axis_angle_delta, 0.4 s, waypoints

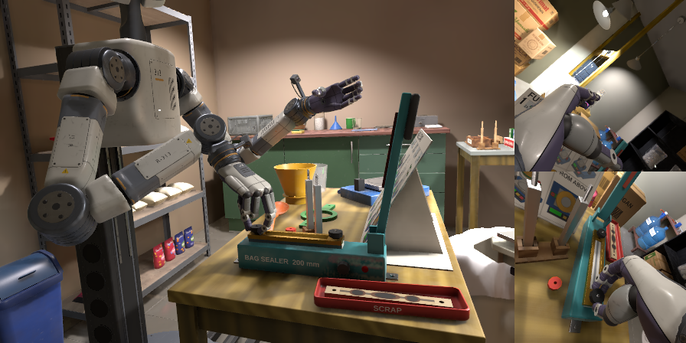R 426 -265 86, 1 1 -100, 88 -47 0, 17, tips 8 30 124, 24 61 125, 6 63 125, -10 42 56, -22 41 51. L 607 51 380, 11 -99 12, -96 -14 -22, 96, tips 15 12 123, 21 -106 124, 4 -106 125, -13 -107 122, -28 -104 102. Base. Camera 572 -985 317, -19 97 -16, 98 18 -6

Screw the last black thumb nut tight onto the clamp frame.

right position: 0.1 -0.1 0.0; rotation: -0.05 0.04 -1.00 10.2; gripper: 0.2; thumb: 1.5 2.5 -0.9; index: -0.2 -0.8 -0.3; middle: -0.1 -1.3 -0.6; ring: 0.0 0.1 0.0; little: 0.0 0.0 0.0
left position: 0.0 -0.1 0.0
base: 0.0 0.0 0.0
